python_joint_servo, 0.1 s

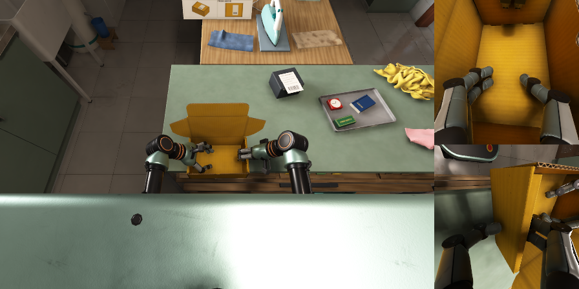R joints -10 -1 99 31 -83 -96, 382 -111 885, 11 53 -84, -9 85 52, 14, tips 0 -17 129, 12 15 131, -12 13 132. L joints -9 -8 91 34 -78 -9, 383 33 873, 11 -65 -75, -99 -2 -13, 45, tips 0 31 145, 12 -30 146, -12 -31 147. Torso joints 890. Base. Head 0 66. Camera 109 -2 1628, 41 0 -91, 0 -100 0
right.servo_j([-0.178, -0.013, 1.730, 0.548, -1.451, -1.671])
right.gripper.move(0.014)
right.move_thumb(0.000, -0.017, 0.129)
right.move_index(0.012, 0.015, 0.131)
right.move_middle(-0.012, 0.013, 0.132)
left.servo_j([-0.159, -0.148, 1.590, 0.587, -1.357, -0.160])
left.gripper.move(0.045)
left.move_thumb(0.000, 0.031, 0.145)
left.move_index(0.012, -0.030, 0.146)
left.move_middle(-0.012, -0.031, 0.147)
torso.move(0.890)
base.move(0.000, 0.000, 0.000)
head.move(0.002, 1.150)

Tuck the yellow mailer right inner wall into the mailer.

right.servo_j([-0.178, -0.072, 1.727, 0.429, -1.449, -1.672])
right.gripper.move(0.000)
right.move_thumb(0.000, -0.005, 0.123)
right.move_index(0.012, 0.008, 0.128)
right.move_middle(-0.012, 0.004, 0.127)
left.servo_j([-0.157, -0.135, 1.545, 0.623, -1.324, -0.201])
left.gripper.move(0.052)
left.move_thumb(0.000, 0.038, 0.147)
left.move_index(0.012, -0.031, 0.146)
torso.move(0.889)
head.move(0.004, 1.150)
